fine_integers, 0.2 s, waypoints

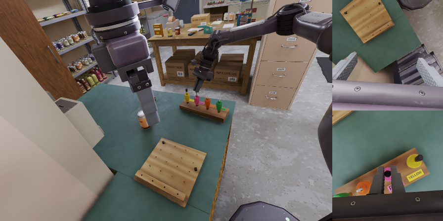R 540 -455 172, 30 40 -87, 79 -61 0, 11. L 505 87 513, 0 0 -100, -71 71 0, 110. Base. Camera 348 277 677, 38 -66 -64, -91 -37 -17
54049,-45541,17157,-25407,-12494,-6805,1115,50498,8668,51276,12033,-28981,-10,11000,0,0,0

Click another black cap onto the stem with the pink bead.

53987,-45535,15174,-25509,-12387,-6830,15,50410,8674,51319,11918,-29031,27,11000,-45,20,2
